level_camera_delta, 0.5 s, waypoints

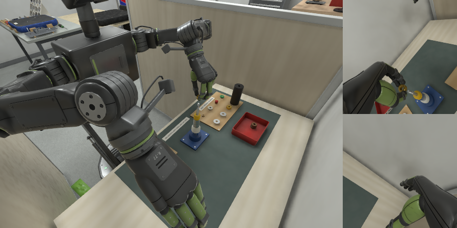R -2 335 131, 0 100 0, 77 0 -64, 96, tips 15 -12 123, 21 106 124, 4 106 125, -13 107 122, -28 104 102. L 96 384 516, 1 100 -2, -51 3 86, 14, tips 15 -32 124, 24 -60 125, 7 -62 125, -10 -43 56, -22 -42 50. Base. Camera 645, -2 68 73, 100 3 0

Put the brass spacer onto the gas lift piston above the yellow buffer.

R500500500 L500550500500500500486t501492498i499503499m500505498r500500500l501500500 B500500500
